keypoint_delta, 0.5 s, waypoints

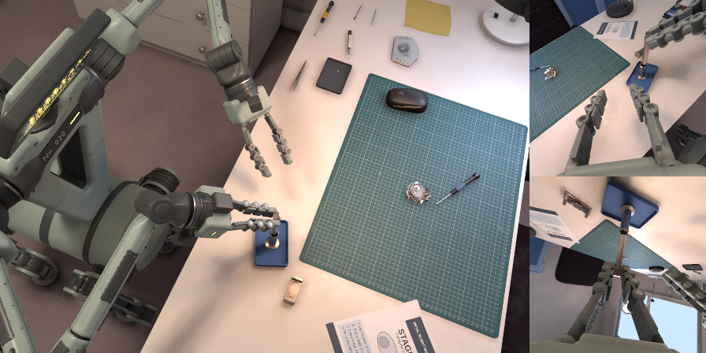R 62 862 383, 82 55 18, -21 0 98, 14. L 78 881 524, 46 64 -61, -80 0 -60, 45. Camera 1010, 6 87 48, 100 -6 0

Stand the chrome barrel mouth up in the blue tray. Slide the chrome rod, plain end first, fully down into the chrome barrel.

R501509500496499512502499485
